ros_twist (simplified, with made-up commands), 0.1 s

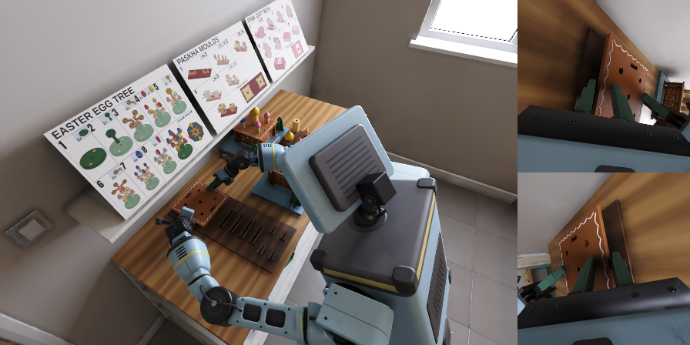R 765 -66 884, 50 56 -66, 1 -77 -64, 30. L 764 107 885, 50 -56 -66, -1 -77 64, 28. Base. Camera 154 500 1858, 36 -57 -74, -86 -51 -1

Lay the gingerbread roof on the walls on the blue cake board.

right_twist: {linear: {x: 0.001, y: 0.006, z: -0.005}, angular: {x: 0.00, y: 0.00, z: 0.00}}
right_gripper: {position: 0.025}
left_twist: {linear: {x: 0.000, y: 0.000, z: 0.000}, angular: {x: 0.00, y: 0.00, z: 0.00}}
left_gripper: {position: 0.023}
cmd_vel: {linear: {x: 0.000, y: 0.000}, angular: {z: 0.00}}
